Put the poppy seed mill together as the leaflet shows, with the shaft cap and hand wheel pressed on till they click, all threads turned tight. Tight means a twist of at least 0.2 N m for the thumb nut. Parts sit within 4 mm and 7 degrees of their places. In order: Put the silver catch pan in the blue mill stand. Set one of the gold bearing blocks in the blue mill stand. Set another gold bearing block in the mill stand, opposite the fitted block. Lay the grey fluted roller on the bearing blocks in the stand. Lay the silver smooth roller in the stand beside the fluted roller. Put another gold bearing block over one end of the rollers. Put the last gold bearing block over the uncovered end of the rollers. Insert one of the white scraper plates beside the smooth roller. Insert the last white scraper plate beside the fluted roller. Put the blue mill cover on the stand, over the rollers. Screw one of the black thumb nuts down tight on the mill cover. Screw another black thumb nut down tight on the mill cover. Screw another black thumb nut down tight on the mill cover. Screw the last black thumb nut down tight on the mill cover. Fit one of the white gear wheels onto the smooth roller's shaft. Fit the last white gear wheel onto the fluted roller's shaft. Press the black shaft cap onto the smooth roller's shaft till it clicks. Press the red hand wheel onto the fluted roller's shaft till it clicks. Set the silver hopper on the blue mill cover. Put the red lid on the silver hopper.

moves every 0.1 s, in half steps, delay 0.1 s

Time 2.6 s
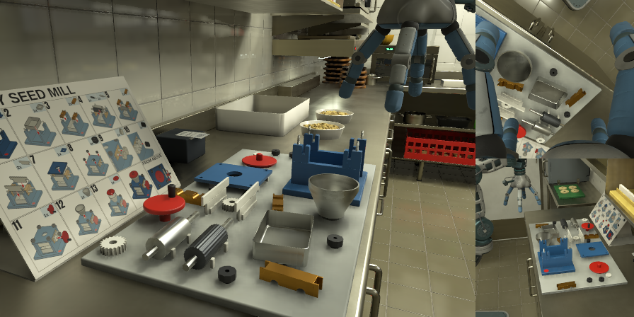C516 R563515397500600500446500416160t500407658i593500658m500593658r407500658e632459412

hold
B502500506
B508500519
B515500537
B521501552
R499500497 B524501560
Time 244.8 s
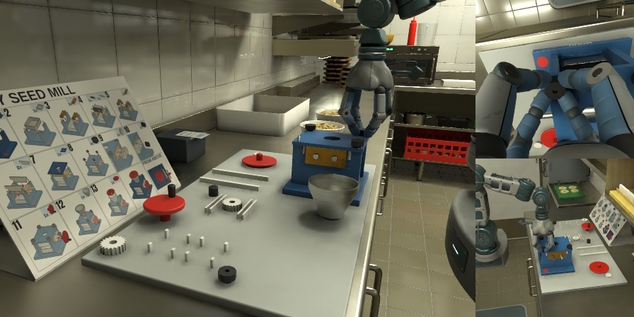C516 R574546470500600500400500498019t500481656i519500657m500519656r481500657e632459434

R500498500500612500500e502500504
R500498500500612500500
R500498500500612500500
R500498500500614500500
R500498500500614500500
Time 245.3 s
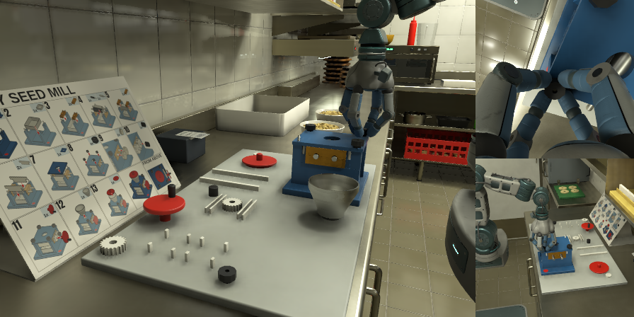C516 R574546470500600500448500585019t500481656i519500657m500519656r481500657e632459434

R500498500500612500500
R500498500500612500500
R500498500502614501500
R500498500500614500500
R500498500500612500500e500500500
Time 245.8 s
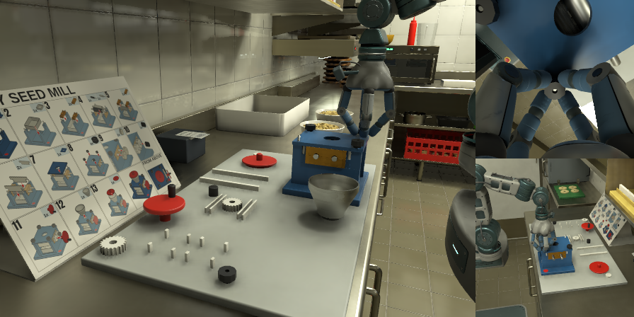C516 R574546470500600500547500588019t500481656i519500657m500519656r481500657e631459433

R500498500500612500500
R500498500502614501500
R500498500500614500500
R500498500500612500500
R500498500500608500500
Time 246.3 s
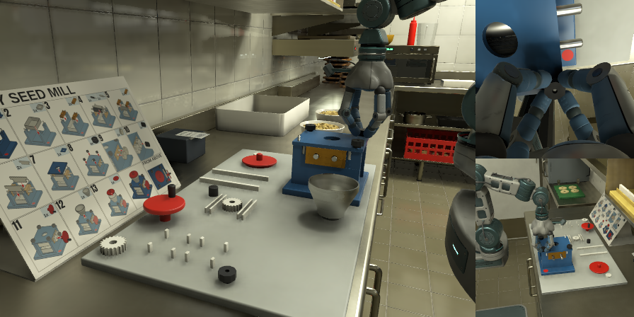C516 R574546470500600500600500504019t500481656i519500657m500519656r481500657e631459431

R500498500500572500500
hold
R500498500500504500500
hold
hold
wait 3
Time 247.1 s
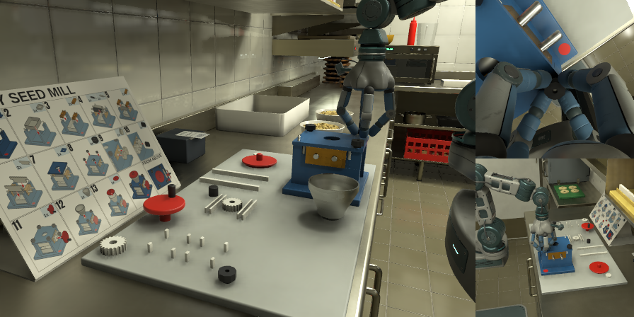C516 R574546470500600500596500472020t500480657i520500657m500520657r480500657e630459431

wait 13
Rt500507497i486500493m500487494r513500493
Rt500499500i499500500m500499500r499500500
Rt500498500i502500500m500502500r498500500
Rt500496500i504500500m500504500r496500500
hold
hold
Rt500499500i503500500m500502500r497500500
Rt500498500m500502500
R500500500500476500500t500498501e507498507
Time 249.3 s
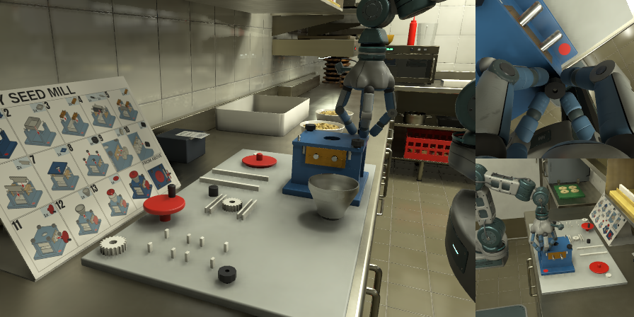C516 R574546470500600500596500472029t500476657i524500657m500524657r476500657e630459431

R500500500500432500500
R502498501500398500500
R500498500500388500500m500501500
R500500500500388500500
R500500500500388500500
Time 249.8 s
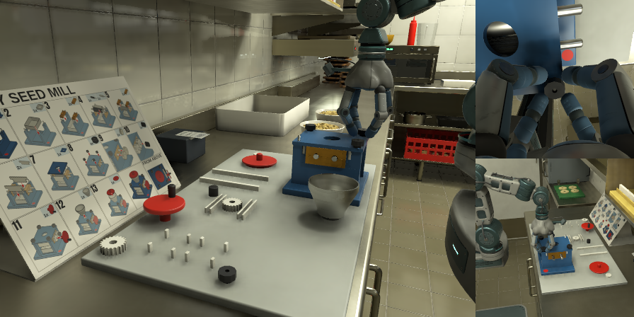C516 R574546470500600500589500545032t500474658i525500657m500525657r475500657e631459432

R500500500500386500500
R498500499500386500500
R500500500500388500500
R500500500500388500500
R500500500500388500500
